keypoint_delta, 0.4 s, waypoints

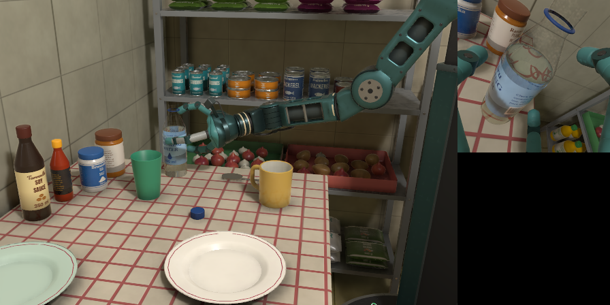R -122 381 1129, -92 23 33, 33 0 94, 109, tips 0 -65 153, 53 31 152, -53 31 152. Camera 496, 0 36 93, 100 -1 0

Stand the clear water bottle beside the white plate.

R491508503504496516494495487t500506500i492495500m508495500
